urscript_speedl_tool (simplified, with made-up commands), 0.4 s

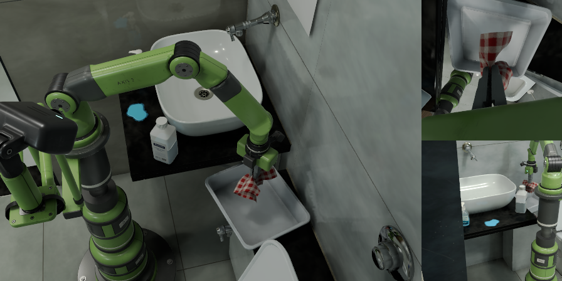R 124 1081 782, 0 100 0, 78 0 -63, 4. Camera 1847, 0 76 65, 100 1 0

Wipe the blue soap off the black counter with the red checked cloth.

speedl(in_tool([-0.018, -0.100, -0.204, -0.01, 0.01, 0.06]), a=5)
rq_move(240)
